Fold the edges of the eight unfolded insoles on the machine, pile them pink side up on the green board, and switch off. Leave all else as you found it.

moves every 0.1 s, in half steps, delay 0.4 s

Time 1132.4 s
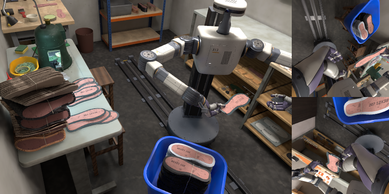C541 R616696464597499525503600492000t515537625i521551626m504550626r488547622l473549609e514663516 L691696485408502538506402519040t515480624i521426625m504426625r488425621l472424609e768677549

R405502482500558500500
R398502483500558500500
R390500487500558500500
R386502492501558498500
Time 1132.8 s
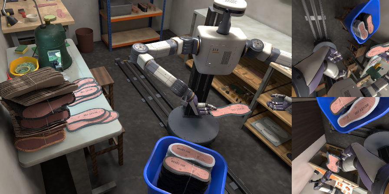C541 R603696458599498484500600491000t515537625i521551626m504550626r488547622l473549609e503660531 L691696484408502538506402519040t515480624i521426625m504426625r488425621l472424609e768677549

R379502496501558498500
R377502500500558500500
R375502505502558501500
R373500511500556500500
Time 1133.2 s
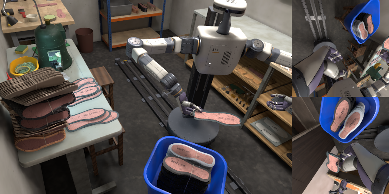C541 R579696453582498443497600492000t515537625i521551626m504550626r488547622l473549609e494661552 L691696484408502538506402519040t515480624i521426625m504426625r488425621l472424609e768677549

R371500517501556498500
R376500522500554500500
R376502527500554500500e502530566
R379500532500552500500t500515495m501494497e504532561
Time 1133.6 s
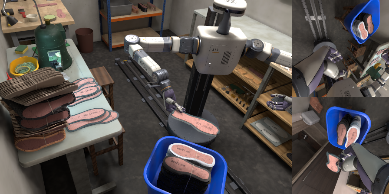C541 R553697452554498416494600494000t515537625i521551626m504550626r488547622l473549609e491666568 L691696484408502538506402519040t515480624i521426625m504426625r488425621l472424609e768677549

R379500538498550499500e507532558
R381502543500550500500e509526554
R383502550500550500500e511530553
R386500554498550499500
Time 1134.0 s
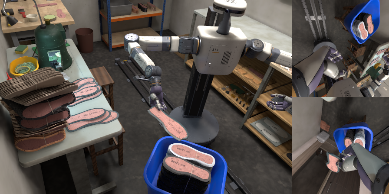C541 R530697456525498403493600496000t515537625i521551626m504550626r488547622l473549609e491669578 L691696485408502538506402519040t515480624i521426625m504426625r488425621l472424609e768677549

R388502560500552500500
R391500564500550500500
R395500569500550500500e514522539
R398500575498552499500e515524537
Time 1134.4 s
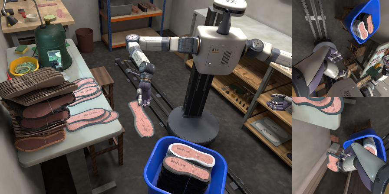C541 R505697464491497400492600498000t515537625i521551626m504550626r488547622l473549609e493675589 L691695485408502538506402520040t515480624i521426625m504426625r488425621l472424609e768676549

R403500578498552499500e514522532
R405500583500552500500e513516530
R412502590500552500500e514516528
R417502592500552500500e513516524
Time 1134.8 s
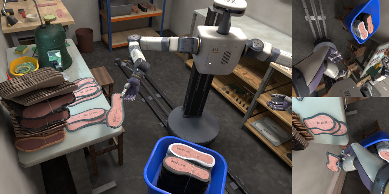C541 R479697479453497412492600501000t515537625i521551626m504550626r488547622l473549609e496681600 L691696484408502538506402519040t515480624i521426625m504426625r488425621l472424609e768676549

R423500598500554500500e512514519
R427500601499554502500e512512519
R435502607499556502500e511508518
R443502609500556500500e509508516
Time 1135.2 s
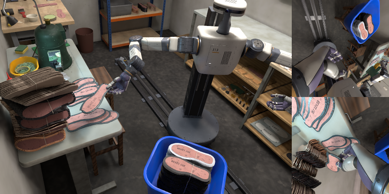C541 R459698497426497433493600503000t515537625i521551626m504550626r488547622l473549609e499684606 L691696485408502538506402519040t515480624i521426625m504426625r488425621l472424609e768677549

R452500608500558500500e507506511
R456500603500556500500e503494510
R448500575499548502500e491468497
R433502540500536500500e478452478
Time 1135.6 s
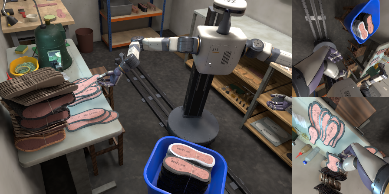C541 R444698519406497466494600506000t515537625i521551626m504550626r488547622l473549609e501686610 L691696485408502538506402519040t515480624i521426625m504426625r488425621l472424609e768677549

R412500491500520500500e468454451
R403500462e467466431
R430500463e478482448
R472500482
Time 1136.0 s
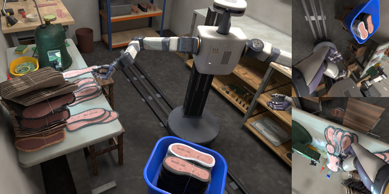C541 R435698538400497497496600507000t515537625i521551626m504550626r488547622l473549609e502685611 L691696485408502538506402519040t515480624i521426625m504426625r488425621l472424609e768676549

hold
hold
hold
R501502498500500500500
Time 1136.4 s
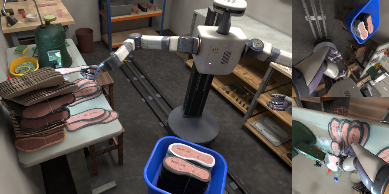C541 R419698534400497507497600507000t515537625i521551626m504550626r488547622l473549609e496677601 L691696484408502538506402519040t515480624i521426625m504426625r488425621l472424609e768676549

hold
hold
hold
hold
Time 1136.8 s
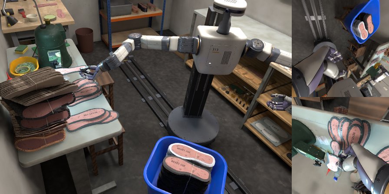C541 R418698534400497506497600507000t515537625i521551626m504550626r488547622l473549609e496677600 L691696484408502538506402519040t515480624i521426625m504426625r488425621l472424609e768676549

hold
hold
hold
R474500495501500503500
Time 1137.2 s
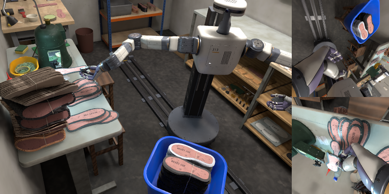C541 R419698534400497506497600507000t515537625i521551626m504550626r488547622l473549609e496677600 L691696485408502538506402519040t515480624i521426625m504426625r488425621l472424609e768676549

R449502493503500503500
R435502492503500503500
R436502490503500503500
R438502491502500505500
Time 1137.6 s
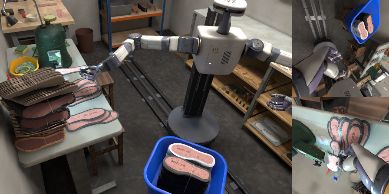C541 R419698534400497506497600507000t515537625i521551626m504550626r488547622l473549609e496677600 L691696485408502538506402519040t515480624i521426625m504426625r488425621l472424609e768676549

R438502491502500505500t501516494m500494497
R438502491503500503500
R436502490503500503500
R436502488
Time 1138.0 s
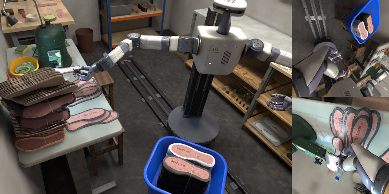C541 R406698532400494506494599509000t515537625i521551626m504550626r488547622l473549609e493674592 L691696485408502538506402519040t515480624i521426625m504426625r488425621l472424609e768676549

R439502487
R438502485500500500500
R438502485
R442500484500502500500
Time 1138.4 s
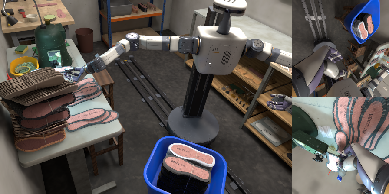C541 R394699530401491507492599511000t515537625i521551626m504550626r488547622l473549609e492671585 L691696485408502538506402519040t515480624i521426625m504426625r488425621l472424609e768676549

R445498487
R462498489
R481498493
hold
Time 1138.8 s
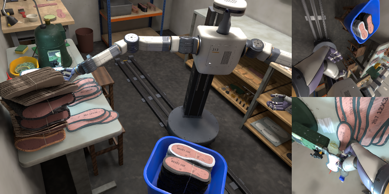C541 R382699528401491507492599511000t515537625i521551626m504550626r488547622l473549609e491667571 L691696485408502538506402519040t515480624i521426625m504426625r488425621l472424609e768676549

hold
hold
hold
hold
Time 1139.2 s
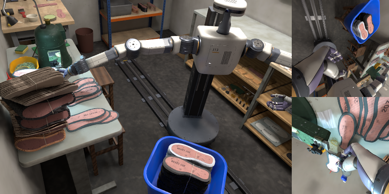C541 R374699525401491508491599512000t515537624i521551626m504550626r488547622l473549609e494667553 L691696484408502538506402519040t515480624i521426625m504426625r488425621l472424609e768676549

R499500504500498500500
R499500510500496500500
R499500515500494500500
R499500515
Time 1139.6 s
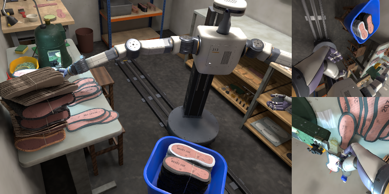C541 R374699525401491508492599511000t515537624i521551626m504550626r488547622l473549609e494667553 L691696484408502538506402519040t515480624i521426625m504426625r488425621l472424609e768676549

R500500513499494502500
R499502508
R499504508500496500500
R500504506
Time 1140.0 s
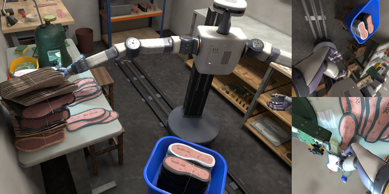C541 R374699527401491505492599511000t515537624i521551626m504550626r488547622l473549609e492666559 L691696485408502538506402519040t515480624i521426625m504426625r488425621l472424609e768676549

R501504509500496500500
R500502511500496500500
R500500513500494500500
R500500513500494500500
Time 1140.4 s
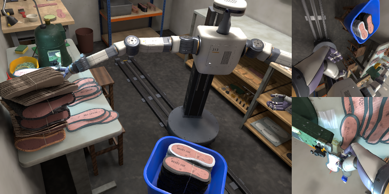C541 R374699529400491502491599511000t515537624i521551626m504550626r488547622l473549609e492666563 L691696485408502538506402519040t515480624i521426625m504426625r488425621l472424609e768676549

R500500513500492500500
R502500513500492500500
R501500515500492500500
R502500513499494502500
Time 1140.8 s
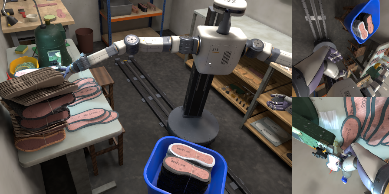C541 R374700531400491500491599511000t515537625i521551626m504550626r488547622l473549609e491666567 L691696485408502538506402519040t515480624i521426625m504426625r488425621l472424609e768676549

R504500512
R497500497500500500500
hold
hold
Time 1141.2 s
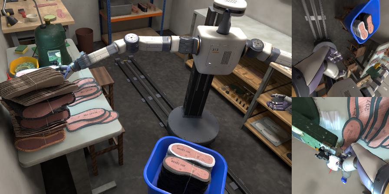C541 R374699533401491493490599510000t515537625i521551626m504550626r488547622l473549609e491668575 L691696485408502538506402519040t515480624i521426625m504426625r488425621l472424609e768676549

hold
hold
hold
hold
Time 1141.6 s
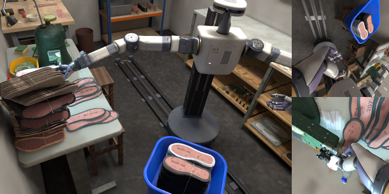C541 R374699533401491493490599510000t516537625i521551626m504550626r488547622l473549609e491667574 L691696485408502538506402519040t515480624i521426625m504426625r488425621l472424609e768676549

hold
hold
hold
hold
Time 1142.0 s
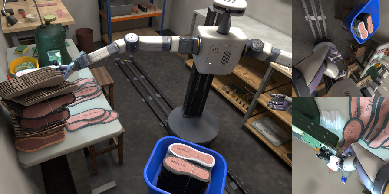C541 R374699533401491493490599510000t515537625i521551626m504550626r488547622l473549609e491667574 L691696485408502538506402519040t515480624i521426625m504426625r488425621l472424609e768676549

hold
hold
hold
hold
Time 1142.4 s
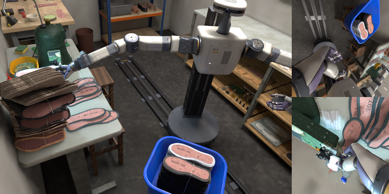C541 R374699533401491493490599510000t515537625i521551626m504550626r488547622l473549609e491667574 L691696485408502538506402519040t515480624i521426625m504426625r488425621l472424609e768676549

hold
hold
hold
hold
